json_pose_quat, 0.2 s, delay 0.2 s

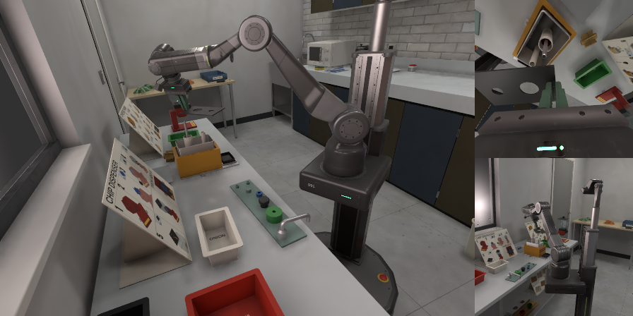R 279 -620 290, -30 -8 -95, 26 -97 0, 6. Base. Camera 923 271 564, -65 -61 -45, -65 75 -9
{"arm": {"position": [0.279, -0.620, 0.290], "rotation": [0.021, 0.980, 0.127, -0.154], "gripper": 0.006}, "base": [0.000, 0.000, 0.000]}

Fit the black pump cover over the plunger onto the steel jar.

{"arm": {"position": [0.343, -0.614, 0.300], "rotation": [0.063, 0.903, 0.400, -0.144], "gripper": 0.000}}
